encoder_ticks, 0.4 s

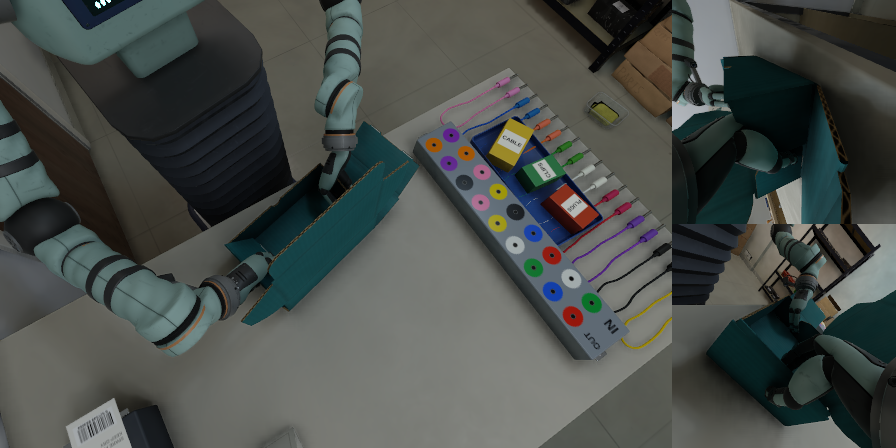R joints 30 22 -15 84 104 -107 -34, 448 -122 53, 1 12 -99, -7 99 12, 28, tips 13 20 104, 17 60 104, 3 62 105. L joints 13 29 -37 110 38 -53 -42, 440 95 23, 72 10 -69, -7 99 7, 0, tips 13 -34 104, 17 -44 104, 5 -43 106. Torso joints 345. Base. Camera 638 -114 697, -26 22 -94, 66 75 0
2388,2296,1875,3006,3230,834,1658,28,13,20,104,17,60,104,3,62,105,2193,2379,1632,3298,2480,1446,1567,0,13,-34,104,17,-44,104,5,-43,106,345,0,0,2048

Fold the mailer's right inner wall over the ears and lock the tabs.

2344,2258,1908,3024,3124,899,1549,11,13,24,104,17,55,104,3,59,105,2179,2379,1627,3284,2446,1496,1537,0,17,-64,87,16,-26,95,4,-32,99,344,0,0,2048
